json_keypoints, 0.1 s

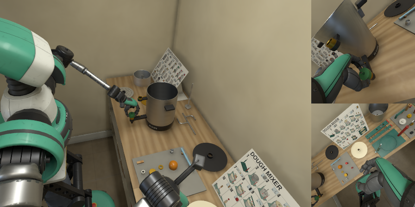R 376 -339 467, 5 79 -61, 48 -56 -68, 30, tips 15 24 125, 24 69 125, 6 69 125, -10 40 66, -22 39 60. L 418 354 117, -2 1 -100, -99 -11 1, 33, tips 16 -22 125, 24 -70 125, 6 -69 125, -10 -40 59, -21 -41 53. Base. Camera 215 -615 1034, 27 72 -64, 95 -30 6
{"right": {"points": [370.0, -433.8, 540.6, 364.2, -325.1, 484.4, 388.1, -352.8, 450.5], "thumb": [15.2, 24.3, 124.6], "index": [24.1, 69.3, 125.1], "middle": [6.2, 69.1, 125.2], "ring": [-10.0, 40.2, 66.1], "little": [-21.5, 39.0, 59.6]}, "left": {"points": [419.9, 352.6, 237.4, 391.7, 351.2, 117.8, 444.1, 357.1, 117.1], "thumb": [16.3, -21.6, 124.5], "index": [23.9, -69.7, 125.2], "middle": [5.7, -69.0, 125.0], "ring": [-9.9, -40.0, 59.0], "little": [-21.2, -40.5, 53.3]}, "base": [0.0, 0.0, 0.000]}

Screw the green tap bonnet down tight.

{"right": {"points": [370.4, -433.8, 540.2, 364.7, -325.1, 483.8, 388.5, -352.7, 450.1], "thumb": [15.4, 24.3, 124.7], "index": [24.1, 69.3, 125.0], "middle": [6.2, 69.2, 125.2], "ring": [-10.1, 40.2, 65.3], "little": [-21.3, 39.0, 59.8]}, "left": {"points": [419.3, 354.2, 237.3, 399.7, 358.9, 117.5, 437.2, 350.8, 117.1], "thumb": [16.7, -39.5, 120.4], "index": [22.9, -62.7, 123.4], "middle": [5.7, -62.0, 122.3], "ring": [-9.9, -41.2, 56.8], "little": [-21.0, -40.6, 52.3]}}
